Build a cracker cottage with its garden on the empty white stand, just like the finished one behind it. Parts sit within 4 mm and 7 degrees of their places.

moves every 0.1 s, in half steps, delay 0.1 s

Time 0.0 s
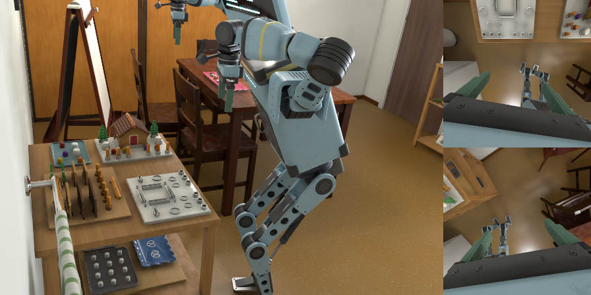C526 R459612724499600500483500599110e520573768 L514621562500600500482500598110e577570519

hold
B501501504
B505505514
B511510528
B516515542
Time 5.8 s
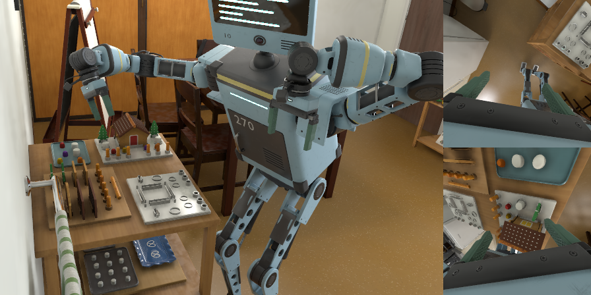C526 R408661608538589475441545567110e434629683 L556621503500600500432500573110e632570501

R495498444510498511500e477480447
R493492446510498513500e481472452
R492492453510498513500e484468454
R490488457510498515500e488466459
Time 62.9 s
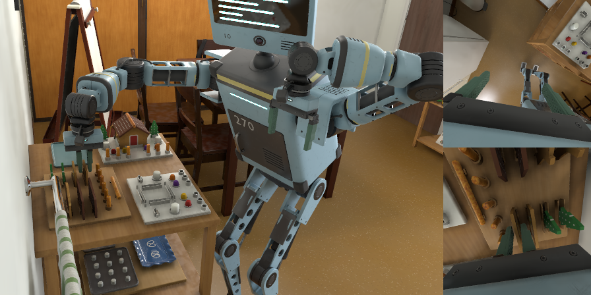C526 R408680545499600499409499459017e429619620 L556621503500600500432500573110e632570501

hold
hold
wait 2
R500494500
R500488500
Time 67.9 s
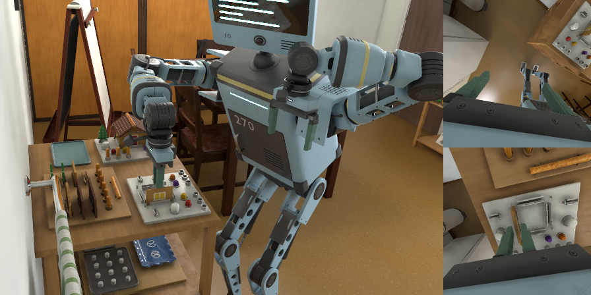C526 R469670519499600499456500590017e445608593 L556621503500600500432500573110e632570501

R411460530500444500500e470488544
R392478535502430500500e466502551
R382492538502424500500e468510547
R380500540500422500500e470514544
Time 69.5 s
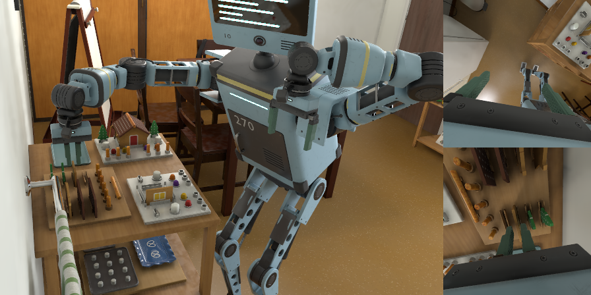C526 R400673541500600500409500459017e432617612 L556621503500600500432500573110e632570501

hold
R500502500498500502500
R498508500
R498522502
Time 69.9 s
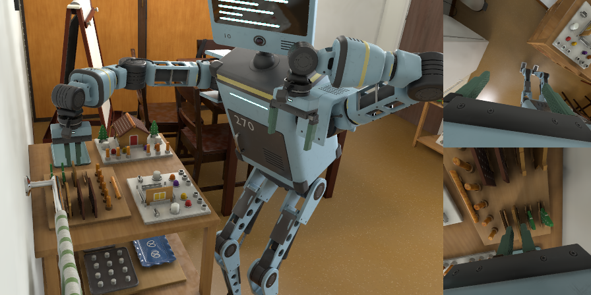C526 R400673541499600499409499459017e432617612 L556621503500600500432500573110e632570501

R500530500
R500530500e500508498
R500524500
R500512500
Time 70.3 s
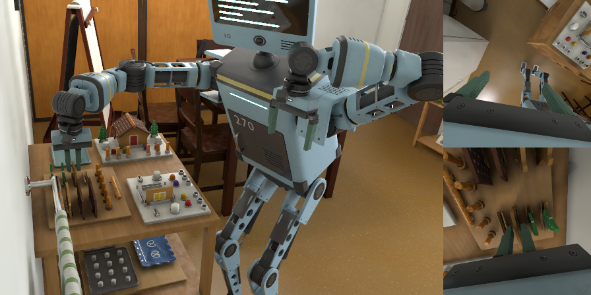C526 R400679542499600499409499459017e432619613 L556621503500600500432500573110e632570501

hold
hold
R500500500500500502490
hold
R500500500500500500500
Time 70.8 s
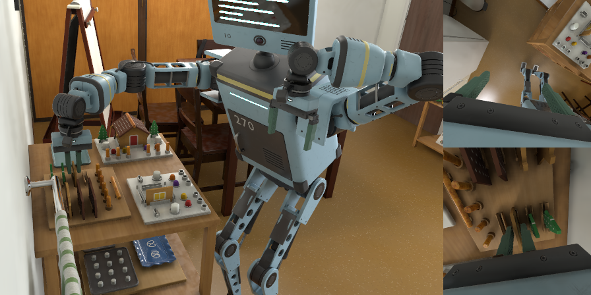C526 R400680542499600499409498459014e432620613 L556621503500600500432500573110e632570501

hold
hold
hold
R500494500
R500486500
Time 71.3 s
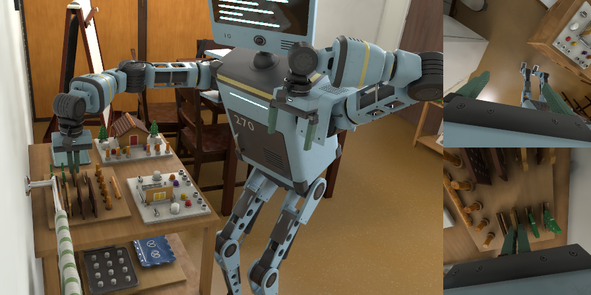C526 R400680542499600499409498459006e432620613 L556621503500600500432500573110e632570501

R500480500
R500472500
R504448499500504500500
R514426498500510500500
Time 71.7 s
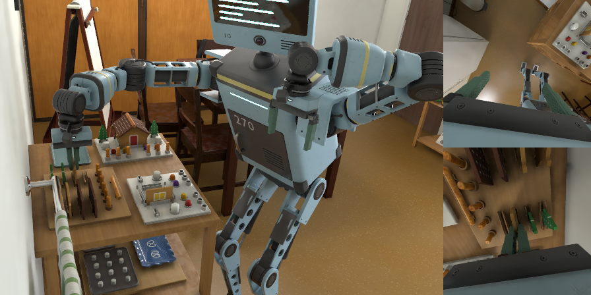C526 R400676542499600499409498459006e432618613 L556621503500600500432500573110e632570501

R534414497500524500500
R554420499502538500500e502452514
R576440498502556500500e500458516
R594464495500570500500e498468518
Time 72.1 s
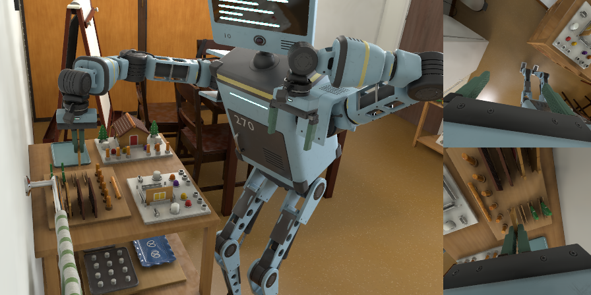C526 R405661541498600499404498471006e432609615 L556621503500600500432500573110e632570501

R602484494500576498500e498480516
R602494494500576498500e503476506
R604506494502578498500e506480497
R606514494500578500500e509482491 Le500496500
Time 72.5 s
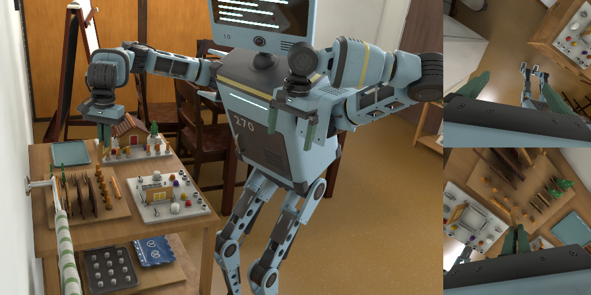C526 R428655540499600500404499528006e432604618 L556621503500600500432500573110e632570501

R604542494502578500500e508498483
R602560492500578500500e507508477
R588570494500568498500e507514475
R568566497500552498500
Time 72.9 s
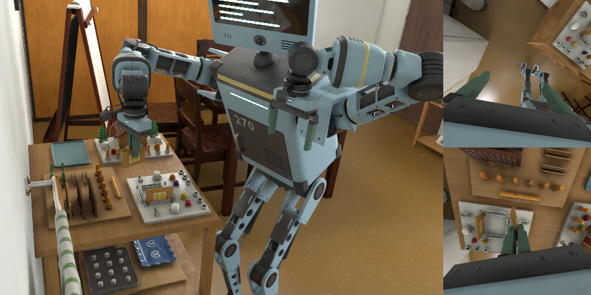C526 R451662539498600500434499576006e434602614 L556621503500600500432500573110e632570501

R544548498500534498500
R524526499500520500500
R510512499
hold
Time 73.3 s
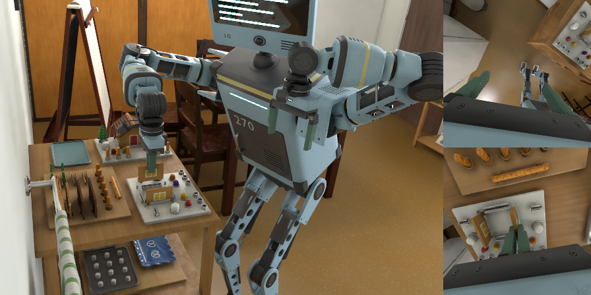C526 R461673539499600501458499591006e435605610 L556621503500600500432500573110e632570501

hold
hold
hold
R500504502498502498500
R500510502
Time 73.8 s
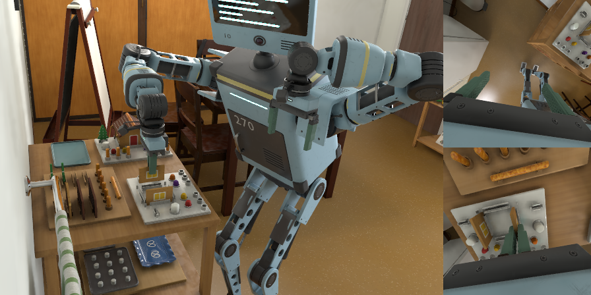C526 R462673539499600500459499591006e435605610 L556621503500600500432500573110e632570501

R500520502
R500528500
R500528500
R500520500
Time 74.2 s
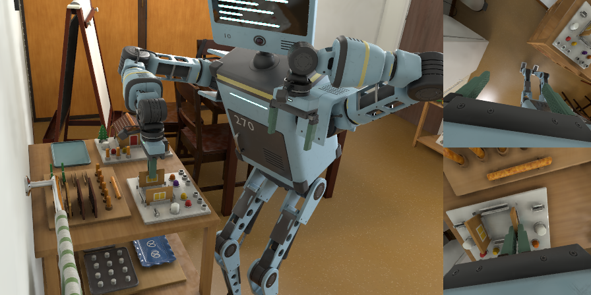C526 R462678539500600500459500591006e434607611 L556621503500600500432500573110e632570501

R500510500
hold
hold
R500500500500500500512
hold
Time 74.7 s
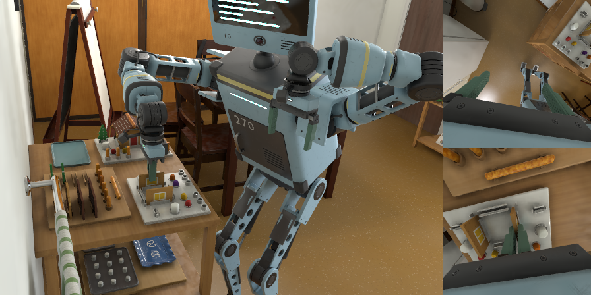C526 R462680539500600499459500591006e434609610 L556621503500600500432500573110e632570501

hold
hold
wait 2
R500494500
R500484500
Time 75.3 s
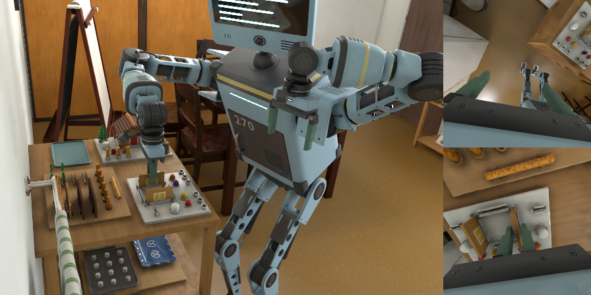C526 R462680539500600500459500591018e434609610 L556621503500600500432500573110e632570501

R500464500502500502500
R500446500e506468501
R502430500500500500500e505462505
R502426502e507462507
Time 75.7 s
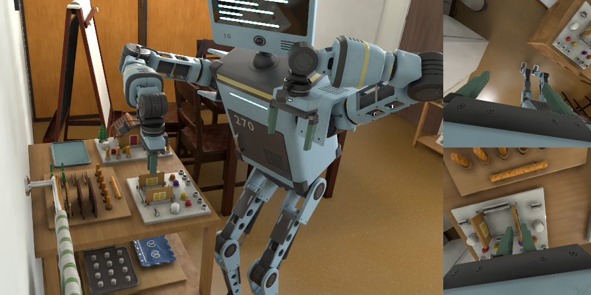C526 R462671539499600500459499591018e435605610 L556621503500600500432500573110e632570501

R500434502e507468505
R500450500e506478501
R500468500e504482503
R500486500e502494500
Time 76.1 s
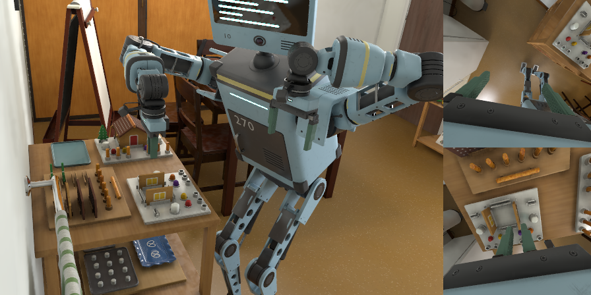C526 R462658539500600500460500591018e436598612 L556621503500600500432500573110e632570501

R500496500e500500500
hold
hold
B503502505
B511509518
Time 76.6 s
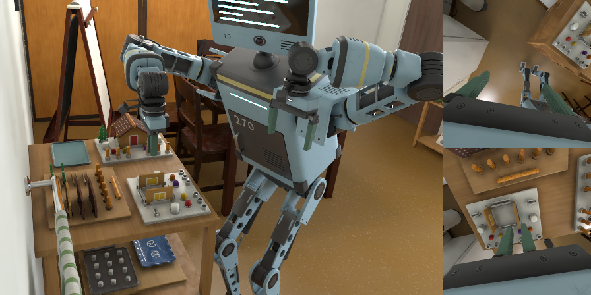C526 R462657539500600500460500591018e436597612 L556621503500600500432500573110e632570501

B520518536
B528525549
B530527553
B527524547
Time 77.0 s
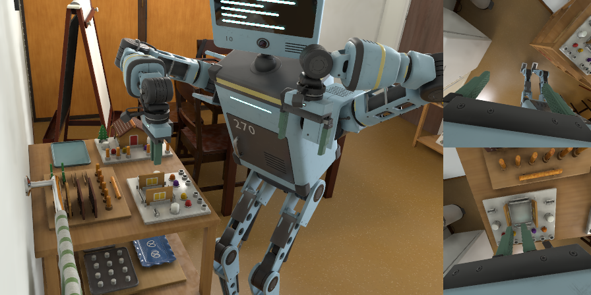C526 R468657521500600500451500587018e436597591 L565621494500600500425500567110e641570498

B518516532
B507507513
hold
hold
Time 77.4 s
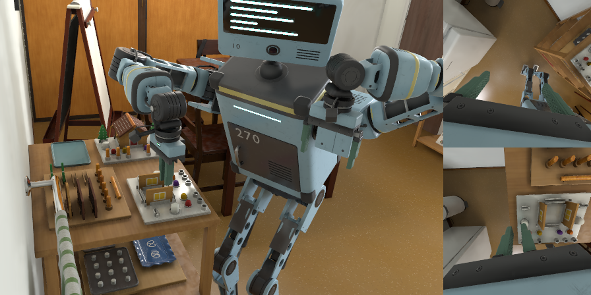C526 R477657499499600501443499582018e438597567 L576621482500600501419500559110e651570495

hold
R499500496
hold
hold
